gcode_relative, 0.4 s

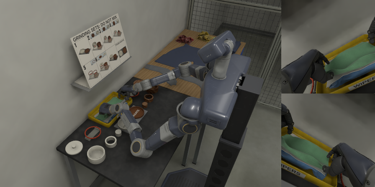R 671 -105 59, 30 17 -94, 95 -1 31, 18, tips 15 24 125, 15 70 126, 6 43 74, -10 41 64, -21 39 58. L 682 82 61, 30 -18 -94, -95 0 -31, 18, tips 15 -24 124, 15 -70 125, 6 -44 74, -10 -41 65, -22 -40 59. Base. Camera -92 982 1170, 38 -68 -63, -87 -49 1

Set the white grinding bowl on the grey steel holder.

T1 G91 G1 X-1.1 Y-0.3 Z2.2 A0.0 B0.0 C0.0 S17.5
T1 M100 (ring) 0.0 -1.1 0.9
T2 G91 G1 X-2.4 Y0.1 Z1.2
T2 M100 (ring) 0.0 1.0 0.6
T2 M100 (little) -0.4 1.1 0.7
